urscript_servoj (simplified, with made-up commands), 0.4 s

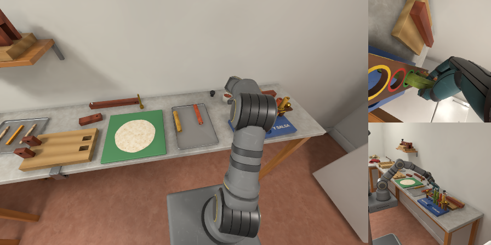R joints 18 33 -3 86 -70 59 42, 470 -330 134, -56 -58 -59, 74 -68 -2, 11, tips 13 23 105, 13 55 106, 6 37 57. Torso joints 522. Base. Head -10 50. Camera 16 145 630, 63 -11 -77, -17 -99 0
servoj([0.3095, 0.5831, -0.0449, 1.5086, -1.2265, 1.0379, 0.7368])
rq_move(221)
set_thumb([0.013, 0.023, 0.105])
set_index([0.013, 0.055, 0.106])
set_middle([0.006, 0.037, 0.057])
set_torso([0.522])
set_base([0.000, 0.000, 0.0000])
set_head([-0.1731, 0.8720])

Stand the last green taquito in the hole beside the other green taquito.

servoj([0.3093, 0.5851, -0.0452, 1.5094, -1.2265, 1.0367, 0.7390])
rq_move(193)
set_thumb([0.013, 0.016, 0.105])
set_index([0.013, 0.062, 0.106])
set_middle([0.006, 0.037, 0.058])
set_head([-0.1715, 0.8724])
